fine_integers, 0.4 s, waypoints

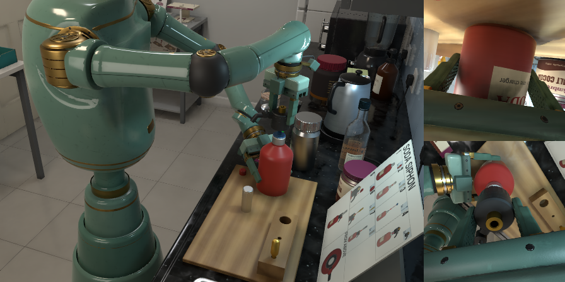R 522 -45 250, 1 0 -100, 77 -64 0, 51. L 521 -42 59, 47 -74 -48, 84 54 0, 92. Base. Camera 465 -1059 740, -11 86 -50, 99 15 4
52164,-4473,24999,28409,13343,66,5109,52139,-4222,5897,10250,18621,-6066,9238,0,0,0

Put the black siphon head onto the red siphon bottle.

52212,-4452,22818,28370,13470,96,4109,52040,-4247,6037,10250,18661,-6143,8191,32,37,-1
